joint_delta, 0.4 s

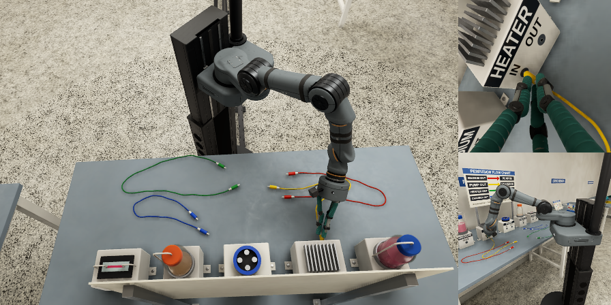R joints 13 -12 60 101 -113 47 -29, 690 -235 57, 35 -64 -68, -92 -39 -10, 10. Torso joints 935. Base. Camera 668 -635 1122, -37 35 -86, 75 67 -5

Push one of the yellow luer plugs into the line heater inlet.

R509503512479483503503490 B500500500
